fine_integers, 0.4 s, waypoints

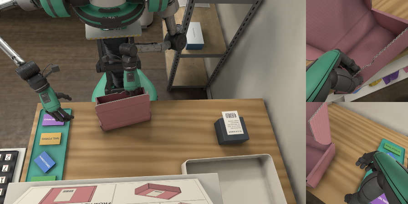R 425 -225 884, -8 38 -92, 100 8 -5, 75, tips 15 2 124, 21 92 125, 4 92 125, -13 92 121, -27 94 108. L 352 46 839, -4 1 -100, -100 2 4, 0, tips 16 -39 124, 21 -53 126, 4 -52 124, -13 -49 122, -28 -50 109. Base. Camera 818 49 1696, -42 11 -90, 15 99 5
42513,-22491,88394,-19047,-20443,-3310,7497,1517,185,12422,2107,9192,12497,413,9172,12498,-1269,9200,12138,-2716,9375,10752,35165,4554,83886,21797,-22349,-555,0,1554,-3933,12376,2113,-5309,12595,449,-5176,12437,-1253,-4876,12197,-2752,-4967,10923,0,0,0

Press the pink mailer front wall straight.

40838,-26530,86245,-22187,-21413,-728,7511,1521,177,12421,2104,9211,12495,416,9190,12499,-1266,9219,12138,-2711,9374,10759,40686,1766,83936,20930,-23070,-594,0,1721,-5753,11653,1986,-4115,12066,480,-4927,12319,-1161,-4612,12004,-2794,-4986,10920,4,10,6
